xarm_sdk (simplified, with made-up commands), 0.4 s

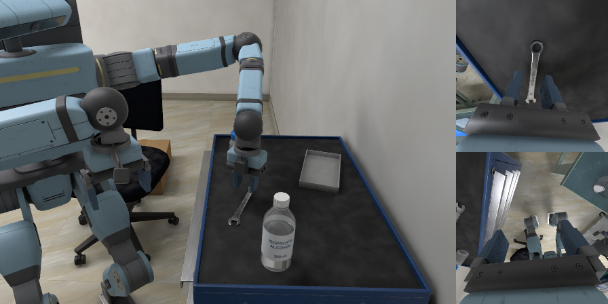R 585 73 344, 0 0 -100, 0 -100 0, 94. L 549 423 208, 0 0 -100, 88 47 0, 36. Camera 1171 -79 742, -72 51 -48, 58 82 0
right.set_servo_cartesian([585.3, 73.3, 343.6, 180.0, 0.0, -0.1])
right.set_gripper_position(850)
left.set_servo_cartesian([548.7, 422.6, 208.2, -179.8, 0.0, 118.2])
left.set_gripper_position(324)

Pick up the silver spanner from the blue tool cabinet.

right.set_servo_cartesian([585.4, 73.5, 343.4, 180.0, 0.0, -0.1])
left.set_servo_cartesian([551.9, 420.3, 170.3, -180.4, 0.2, 117.3])
